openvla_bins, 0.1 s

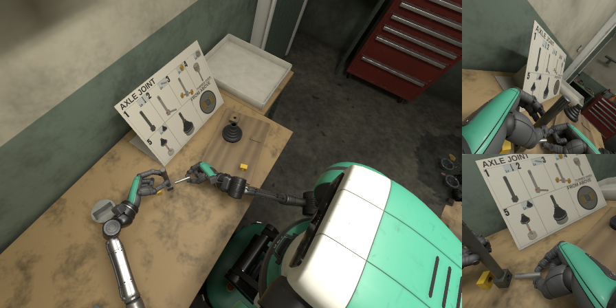R -166 94 898, -81 39 43, -20 -88 43, 0, tips 12 39 123, 16 59 125, 7 45 63, -10 43 56, -22 42 50. L -233 85 800, 81 -23 53, 46 82 -34, 12, tips 15 -32 124, 24 -59 125, 5 -59 126, -10 -43 56, -22 -42 51. Base. Camera 867, 9 -46 -88

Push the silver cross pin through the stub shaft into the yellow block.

129 128 128 128 129 132 0 128 128 128 128 128 128 128 128 128 128 128 128 128 128 128 128 128 128 128 128 128 0 128 128 128 128 128 128 128 128 128 128 128 128 128 128 128 128 128 128
